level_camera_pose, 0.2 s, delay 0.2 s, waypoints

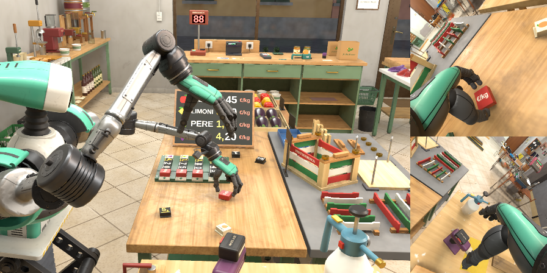R 6 313 895, 0 100 0, 100 0 -2, 96, tips 15 -12 123, 21 106 124, 4 106 125, -13 107 122, -28 104 102. L 93 740 1394, 1 100 0, -91 1 41, 53, tips 15 -13 124, 24 -81 125, 6 -81 125, -10 -40 66, -21 -39 59. Base. Camera 775, 1 35 94, 100 -2 0
R501578474500600500600500498096t500500500i500500500m500500500r500500500l500500500 L523685598501600500409501541053t500500500i500500500m500500500r500500500l500500500 B500500500

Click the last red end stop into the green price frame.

L523688599501600499409501542027t500492500i500509500m500508500r500499500 B500500501
